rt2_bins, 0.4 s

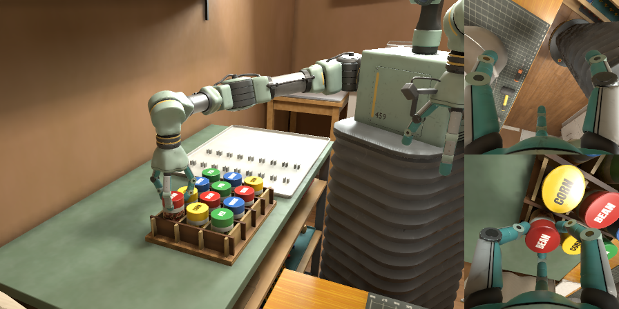R 655 -227 109, 0 0 -100, -42 91 0, 48, tips 0 -29 145, 28 17 146, -30 18 146. L 304 256 327, 0 0 -100, 0 -100 0, 142, tips 0 82 147, 71 -41 147, -71 -41 147. Base. Camera 1000 619 594, -49 -79 -37, -85 53 0

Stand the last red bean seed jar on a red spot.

0 128 129 120 128 128 128 170 128 103 140 162 145 150 93 147 150 128 128 128 128 128 128 0 128 128 128 128 128 128 128 128 128 128 128 128
